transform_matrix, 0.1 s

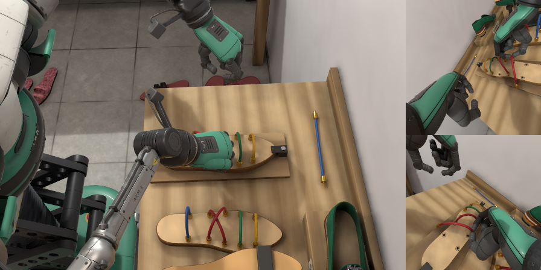R 499 -20 939, -6 19 -98, 96 29 0, 0, tips 18 37 107, 20 52 109, 6 45 63, -10 43 56, -22 42 51. L 524 153 991, 1 -1 -100, -83 55 -1, 7, tips 17 -31 106, 18 -63 108, 7 -43 74, -10 -40 66, -22 -39 60. Base. Camera 511 -521 1813, -3 54 -84, 100 0 -3
right matrix: -0.284 0.957 -0.060 0.499 0.938 0.291 0.189 -0.020 0.198 -0.003 -0.980 0.939; gripper: 0.000; thumb: 0.018 0.037 0.107; index: 0.020 0.052 0.109; middle: 0.006 0.045 0.063; ring: -0.010 0.043 0.056; little: -0.022 0.042 0.051
left matrix: -0.554 -0.832 0.006 0.524 -0.832 0.554 -0.008 0.153 0.003 -0.009 -1.000 0.991; gripper: 0.007; thumb: 0.017 -0.031 0.106; index: 0.018 -0.063 0.108; middle: 0.007 -0.043 0.074; ring: -0.010 -0.040 0.066; little: -0.022 -0.039 0.060
base: 0.000 0.000 0.000

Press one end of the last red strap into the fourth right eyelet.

right matrix: -0.286 0.957 -0.052 0.501 0.934 0.290 0.206 -0.020 0.212 0.011 -0.977 0.935; thumb: 0.018 0.046 0.103; index: 0.021 0.043 0.103; ring: -0.010 0.043 0.055; little: -0.021 0.041 0.051
left matrix: -0.553 -0.833 0.005 0.524 -0.833 0.553 -0.005 0.153 0.001 -0.007 -1.000 0.991; middle: 0.006 -0.043 0.074; little: -0.021 -0.039 0.060
